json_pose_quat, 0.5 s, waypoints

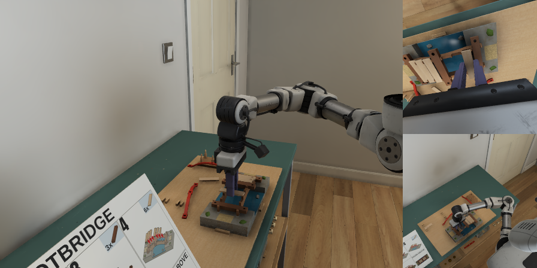R 633 63 95, 0 0 -100, 1 100 0, 17. Base. Camera 416 765 529, 37 -86 -35, -92 -39 -3
{"arm": {"position": [0.633, 0.063, 0.095], "rotation": [0.002, -0.003, -1.000, 0.002], "gripper": 0.017}, "base": [0.000, 0.000, 0.000]}

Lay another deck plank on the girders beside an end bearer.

{"arm": {"position": [0.633, 0.062, 0.077], "gripper": 0.011}}
